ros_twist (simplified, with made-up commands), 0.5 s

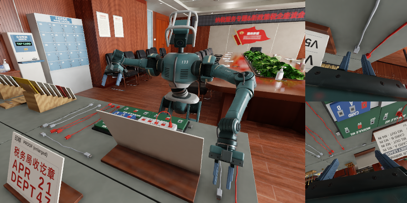R 471 -307 267, 62 11 -77, 0 99 14, 110. L 701 378 42, 63 3 -77, -4 100 0, 33. Base. Camera 1137 328 512, -82 -42 -38, -45 89 -1

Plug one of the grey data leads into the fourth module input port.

right_twist: {linear: {x: 0.000, y: 0.000, z: 0.000}, angular: {x: 0.00, y: 0.00, z: 0.00}}
right_gripper: {position: 0.110}
left_twist: {linear: {x: 0.020, y: -0.003, z: -0.046}, angular: {x: 0.01, y: -0.16, z: -0.02}}
left_gripper: {position: 0.033}
cmd_vel: {linear: {x: 0.000, y: 0.000}, angular: {z: 0.000}}
